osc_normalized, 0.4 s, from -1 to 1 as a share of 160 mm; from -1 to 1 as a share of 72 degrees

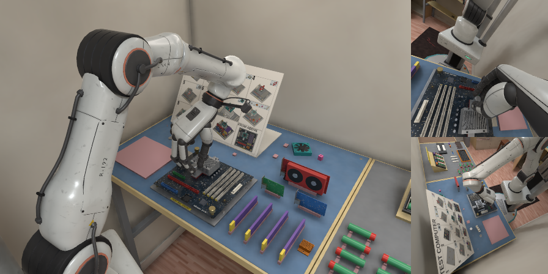R 469 190 75, 0 0 -100, -99 14 0, 12, tips 22 49 177, 34 82 178, 8 83 179, -14 61 80, -31 60 72. Base. Camera 65 -424 667, 49 67 -56, 79 -61 -4

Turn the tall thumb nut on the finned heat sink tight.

[-0.001, 0.007, 0.015, 0.000, -0.002, 0.531, 0.70, 0.001, -0.029, 0.002, 0.001, 0.028, 0.002, -0.002, 0.021, 0.001, 0.000, 0.000, 0.000, 0.000, 0.000, 0.000, 0.000, 0.000, 0.000]
